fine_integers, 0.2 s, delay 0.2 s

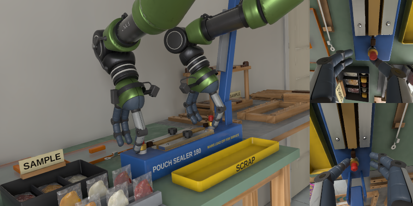R 479 -116 79, 12 -11 -99, 99 7 12, 44, tips 0 -34 145, 12 28 146, -12 28 146. L 487 144 79, 12 -1 -99, -98 14 -12, 39, tips 0 28 145, 12 -28 147, -12 -28 147. Base. Camera -112 570 292, 75 -64 -17, -66 -75 -9
47930,-11599,7910,20340,21695,22,4411,0,-3357,14528,1152,2754,14639,-1151,2774,14626,48705,14420,7893,-20040,23073,-1376,3912,0,2827,14526,1151,-2779,14661,-1151,-2810,14693,0,0,0

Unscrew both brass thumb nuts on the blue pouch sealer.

48606,-14108,7983,20294,21672,75,3717,0,-2611,14490,1152,2791,14627,-1151,2847,14617,46871,12230,7912,-20136,23050,-1478,3976,0,2895,14535,1151,-2831,14665,-1152,-2799,14700,-38,-36,-27
